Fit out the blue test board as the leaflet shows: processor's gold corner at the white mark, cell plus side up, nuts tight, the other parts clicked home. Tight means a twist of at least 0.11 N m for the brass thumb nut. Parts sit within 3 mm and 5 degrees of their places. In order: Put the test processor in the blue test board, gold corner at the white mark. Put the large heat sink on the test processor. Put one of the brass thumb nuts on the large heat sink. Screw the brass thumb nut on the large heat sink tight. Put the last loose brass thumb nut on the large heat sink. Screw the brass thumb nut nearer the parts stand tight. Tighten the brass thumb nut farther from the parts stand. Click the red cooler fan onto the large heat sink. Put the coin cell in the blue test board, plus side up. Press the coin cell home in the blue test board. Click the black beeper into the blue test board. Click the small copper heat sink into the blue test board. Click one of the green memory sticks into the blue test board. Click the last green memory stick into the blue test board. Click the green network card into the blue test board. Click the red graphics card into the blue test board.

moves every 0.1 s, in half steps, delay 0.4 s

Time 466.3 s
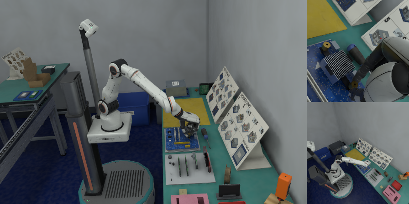C527 R536747615501600499591499540002t519550676i522582678m510564590r486561580l469560573e432644657

R498496502500520500500
R498496502500518500500
R498496502498518500500t507512497m500500499
R497496503498516498500
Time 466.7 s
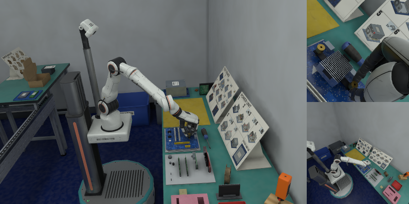C527 R536747615501600499596499527002t518550676i522582678m510564590r486561579l469560572e430642660

hold
R498498502500502500500
hold
hold
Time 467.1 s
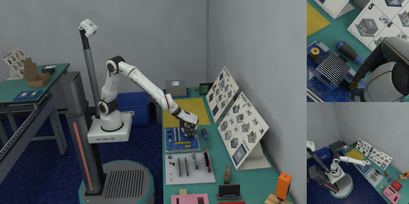C527 R536747615501600499599500513002t518550676i522582678m510564590r486561579l469560572e428640663

Rt505507498i501494498
Rt500501500i500499500
Rt500499500i500501500
Rt500499500i500502500
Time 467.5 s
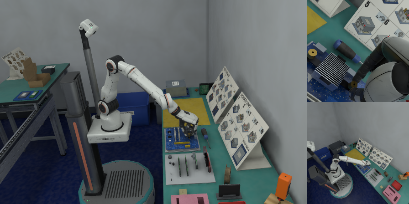C527 R536747615501600498600499509002t519550676i522582678m510564589r486561579l469560572e427640664

R497498503t501498500i500502500
Rt501498500i500503500
Rt501495500i499505500m500498504r500498503l501498503
Rt502497500m500499506r500499505l500498504
Rm499499511r500496507l501497508
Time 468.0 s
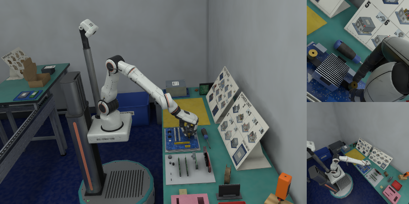C527 R536747615501600498600499509005t518548677i522584678m510564589r486561579l469560572e427640664

Rm499499508r500498508l500499505
Rt501500500m499501505r500499506l500500504
Rm500500503r500501505l501500502
Rm500500503r500500503l501500502
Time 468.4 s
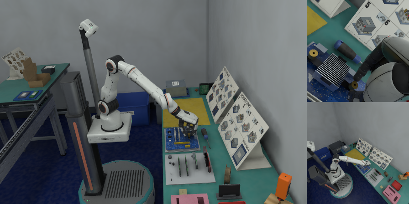C527 R535747615501600499600499509011t520544677i522589679m510563594r486559584l469558576e427640664

Rm500499504r500500503l501500502
Rm500500503l500500502
hold
R498498502500496500500l501499501
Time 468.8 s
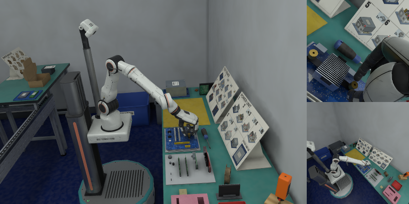C527 R535747615501600499600499509011t521544677i522590679m509562602r486557592l469556582e427640664

R498500502500488500500l501499501
R500504500502480500500
R500504502502478502500
R498502502502480502500
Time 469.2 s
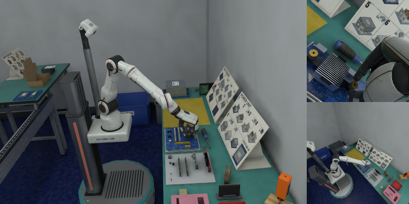C527 R535747615501600499600499509011t521544677i522590679m509562605r486557594l469556584e427640664

hold
hold
hold
Rt500502500i500496500
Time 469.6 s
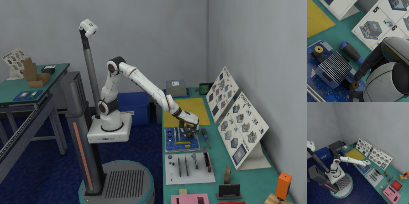C527 R536747616500600499597500523011t521544677i522590679m509562605r486557594l470555584e429641661

Rt500505500i500493500
Rt500505500i501493500
Rt500505500i501492500
Rt500501499i500497499
Rt501510497i502488496m500500499r500500498l500500499
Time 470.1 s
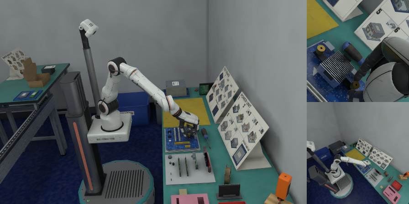C527 R535748616500600500597500526009t521545677i522588679m509562605r486557594l470555584e430642660

Rt502523492i504477490m500500495r500500496l501500496
Rt504534487i506467485r500500496
Rt504533487m500500495r500500496l501501496
Rm500500496r500500496l501501496
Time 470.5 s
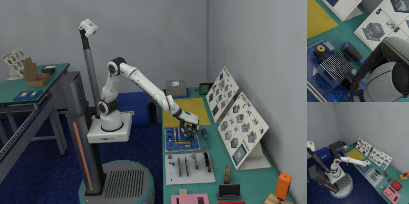C527 R536748616500600500597500526004t521548677i522582679m509562605r486557594l470555584e430642660

Rm500500496r500500496
R498496502500510500500m500500496r500501496l500501497
R498496502500524500500m500500496r500501496l500501497
R498496502500532500500m500500496r500501496l500501497
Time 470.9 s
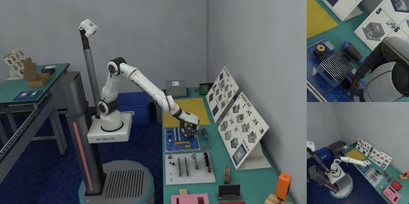C527 R536748615500600500597500526000t521550676i524581678m509562599r486557589l470556580e430642660

R498496502498534500500t506532487m500500496r499501496l500501497
R498496500498534500500
R498496500498534500500m500501497r499502498l500501498
R498496500498534500500
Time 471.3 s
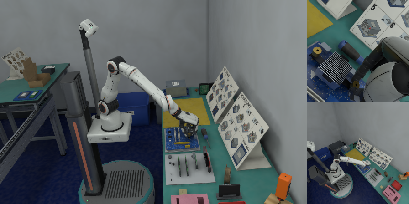C527 R536748616500600501599500514000t520550676i525581678m509562594r486558584l470558575e429641661

R498496500498534500500t511532488m500501499r500502499
R498496500498534500500
R498496500498534500500
R498496500498534500500
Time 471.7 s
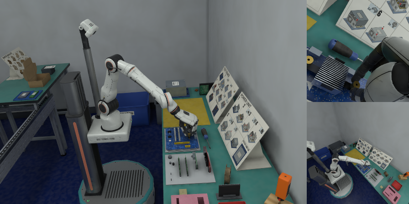C527 R535748616500600501599500488000t517550676i525581678m509563590r486559580l469559572e426639666

R498496500498532500500t512532487
R498496502498532500500
R498496502498534500500t513532487
R498496500498524500500
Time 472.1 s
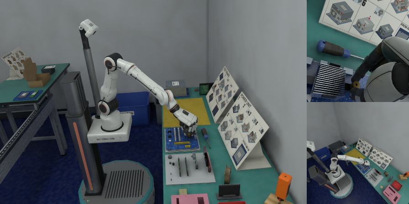C527 R535748616500600501593500463001t517550676i525581678m509564589r486560580l469559572e424638669

R500496500498510500500
Rt514532487
hold
Rt513529489i503471487
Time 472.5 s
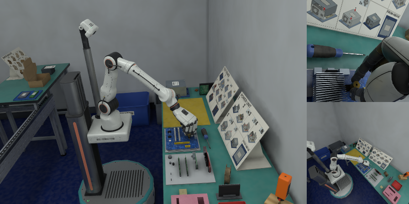C527 R535748616501600501581500442001t517550676i525581678m509564589r486560580l469559572e423637672

Rt506514496i501487495
Rt499500500i501500500
Rt498500500i501501500
Rt499499500i501501500
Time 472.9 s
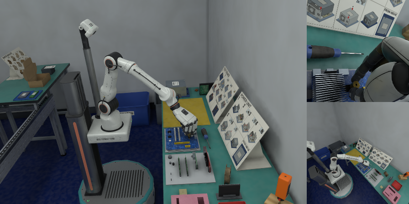C527 R535748615501600500580500440001t519550676i525581678m509564589r486560580l469559572e423637672

Rt500499499i501502500
Rt500497499i501503500
Rt502497500i498505500m500499507r500500504l501498505
Rt503498501m500497510r500498505l500498504
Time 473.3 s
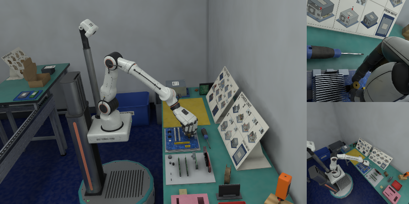C527 R536748615500600500580500440005t518547677i524583678m509564589r486560580l469559572e423637672

Rt503500501m500497507r500497510l501498508
Ri498501500m500500507r500498507l500499504
Rm499502505r500500505
Rm499502505r500500503l500500502
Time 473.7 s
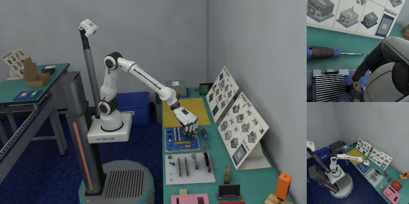C527 R536748615500600500580500440009t519544676i524587678m509562593r486560582l469558575e423637672

Rm500500503r500500503
Rm500500502l501500502
Rr500500502l501500502
R498486500t500499500i499501500m500500501l501500502
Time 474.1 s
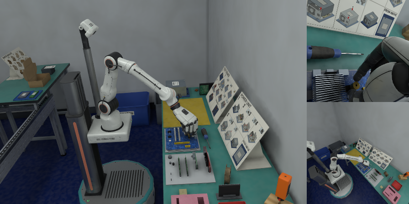C527 R536748615500600500580500440010t521545677i522589678m509562602r486558591l469556580e423637672

R498470500l500500502
R498454502500498502500i500501500l500499502
R498446502504494507500
R502432508507486515500
R504422518511476520500
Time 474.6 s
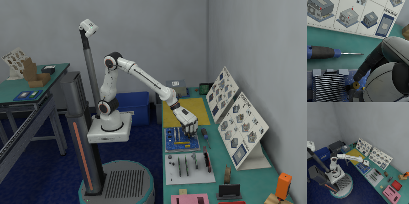C527 R535747615500600500580500440010t521544677i522589678m509562605r486557594l470556583e423637673

R506422536513464522500
R506432554516454517500
R503458569516446509500
R499486580515438501500
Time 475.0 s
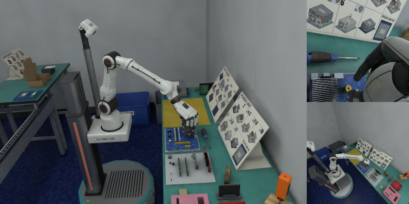C527 R535735616495600502583505445011t521544677i522589678m509562605r486557594l469555585e421636673

R497526580510438492500
R494560575506442480500
R491582555501454475500
R491586533498470474500
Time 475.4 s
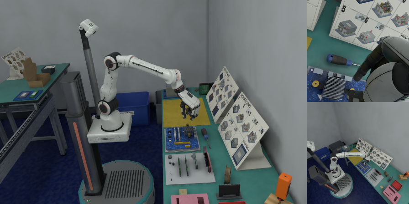C527 R536721627482598506595519475011t521544677i522589678m509562605r486557594l469555585e424637672

R493574516498484480500
R495556505500492490500
R496540501
R496530501
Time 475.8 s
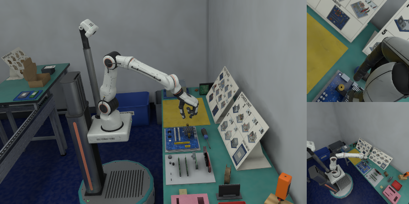C527 R536732643491600502598509518011t521544677i522589678m509562605r486557594l469555585e421636674

R496518501
hold
hold
Rt500502500i500498500
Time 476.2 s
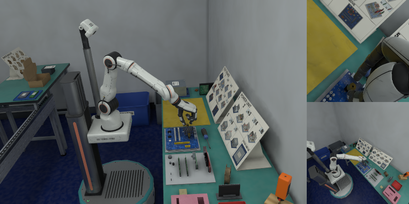C527 R536745645500600500596500526011t521544677i522589678m509562605r486557594l469555585e422637673

Rt500506500i500494500
Ri500494500
Rt500506500i500493500
Rt500501500i501493500
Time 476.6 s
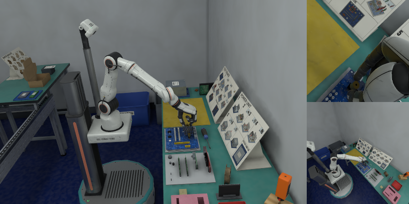C527 R536748645500600501597500526011t521544677i522589678m509562605r486557594l469555585e423637672

Rt501509497i502490497m500500499r500500499l501500499
Rt503521492i504479491m500500496r500500496l501501496
Rt504533487i506469485m500499495
Rt504533487i506468486m500500495r500500496l501501496
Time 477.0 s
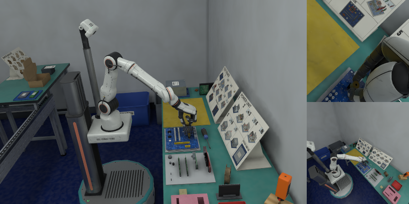C527 R536748645500600501597500526003t521549677i522584679m509562605r486557594l469555585e423637672

Ri506468486m500500495r500500496l501501496
Rm500500496r500500496
R498496500500510498500m500500496r500501496l500501497
R500496500500524498500m500500496r500501496l500501497
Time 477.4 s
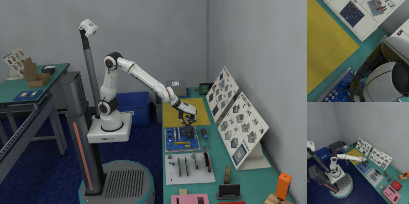C527 R536748645500600501597500526000t521550676i523581678m509561601r486557591l470556581e423637672

R498496500500532500500m500500496r499501496l500501497
R498496500498534500500t505533487m500500496r499501496l500501497
R498498500498534500500t507533487m500501496l500501497
R498496498498534500500r500502498l500501498
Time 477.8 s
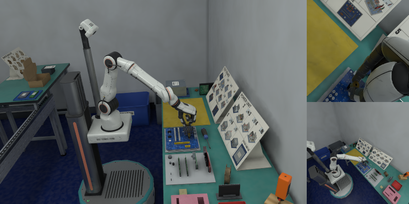C527 R536748645500600501598500521000t521550676i523581678m509562596r486558585l470557577e422637673

R498496498498532500500
R498496498498532498500
R498496498498532498500t512533487m500501499r499501499
R497496497498532500500
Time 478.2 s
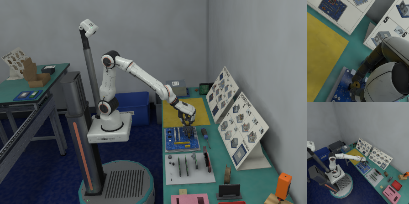C527 R536748645500600501600500495000t517551676i524581678m509563590r486559581l469559573e419635676

R497496497500532500500t515533487
R498496498500532500500
R498496498498532500500
R498496498498534500500t516533487i504469486r500501499
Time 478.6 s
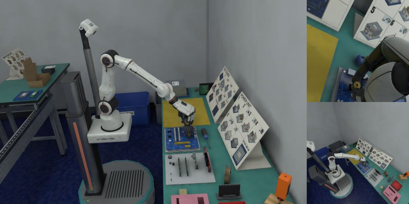C527 R536748645501600501596500471000t514551676i524581678m509564589r486560580l469559572e416635678

R498496498498530500500
Rt517533487
R498496502498504502500
hold
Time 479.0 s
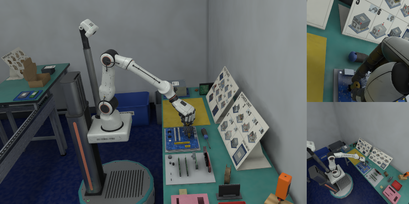C527 R535748645501600501586500449000t515551676i524581678m509564589r485561580l469559572e416635680

R498496500500502500500
hold
Rt516534486
Rt510521493i501481493
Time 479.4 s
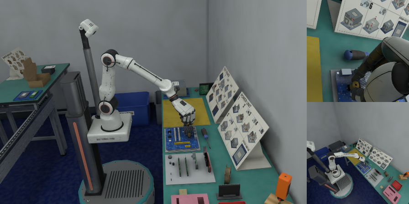C527 R535748644501600500581500441000t518551676i525581678m509564589r486561579l469559572e417635680

Rt502504499i500497499
Rt499499500i500501500
R500498500t500499500i500501500
Rt501498500i500501500
Rt501498500i500502500
Rt502496500i499505500m500498504r500498503l501498503
Rt503497500i498504500m500499506r501496505l500498505
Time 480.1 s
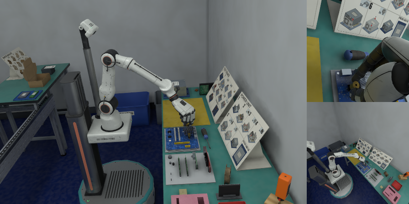C527 R535748645501600500580499440003t517549676i525583679m509564589r486561579l469559572e417635681

Rt503499500m500496507r500498508l501496505
Rm500499509r500499505l501498506
Ri499500499m499501506l501500505
Rm499502505r500500503l501500505
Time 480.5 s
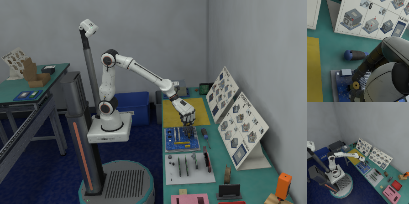C527 R536747644501600500580499440007t518546676i525585678m509563590r486560580l469559573e417635681

Ri499500500m500500503l500500503
Rm500500503r500500503l500500502
Rm500500503r500500503l500500502
R498498500500496500500r500500503
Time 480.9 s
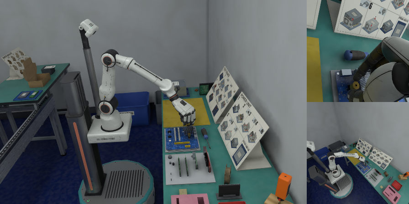C527 R536748644501600500580499440009t521545676i523588678m509561601r486558588l470556580e417635681

R498498500500488500500
R498498500500480500500
R498500500500472500500
R498500500502470500500
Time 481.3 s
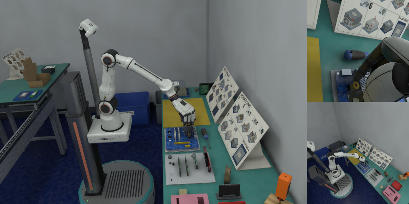C527 R536748644501600500580499440009t521545676i522588678m509562604r486558592l469556584e417635681

R498498498502470500500
R498498498500470500500
R498498500500470500500
R498498500502470500500
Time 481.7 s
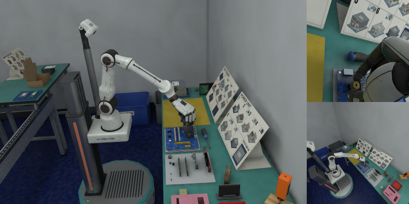C527 R536748645500600500588500453009t521545676i522588678m509562605r486558593l469555585e416635680

R500498500502470500500
R498500500502468500500
R498500500502464500500
R498498500502462500500
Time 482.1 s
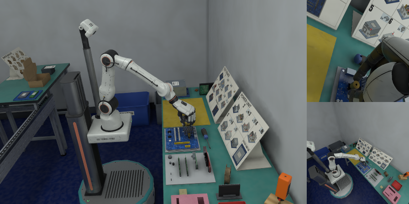C527 R535748645500600499597500474009t521545676i522588678m509562605r486558593l469555585e416635679

R500498500502470500500
R498500500502480500500
R498498502502490500500
hold
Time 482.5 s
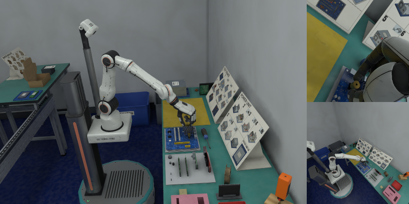C527 R535748645500600499600500499009t521545676i522588678m509562605r486558593l469555585e419635676

hold
hold
hold
R498500498
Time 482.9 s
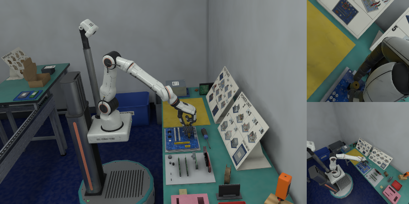C527 R536747645500600499599500516009t521545676i522588678m509562605r486558593l469555585e421636674

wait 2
Ri500499500
Rt500504500i500495500
Ri500494500
Rt501504500i501494500
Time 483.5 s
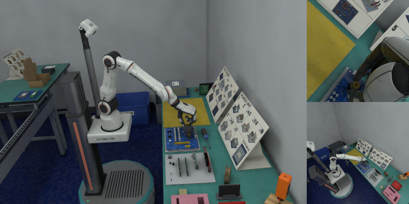C527 R535748645500600500599500516009t521545676i522588678m509562605r486558593l469555585e421636674

Rt500504500i500499499
Rt501507498i501491497m500500499r500500499l501500499
Rt502519493i503479492m500500496r500500496l501500496
R498500500500508500500t504530488i506468487m500499495
R498498500500520500500t504531488i506468486m500500495r500500496l501501496
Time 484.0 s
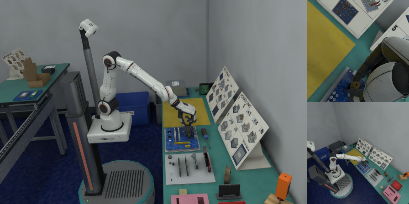C527 R536748645500600500599500516004t521548677i522584679m509562605r486558593l469555585e421636674

R498498500500528500500m500500495r500500496l501501496
R498498498500532500500m500500496r500501496
R496498499498534500500t507531488m500500496r500501496l500501497
R496498499498532500500m500500496r500501496l500501497
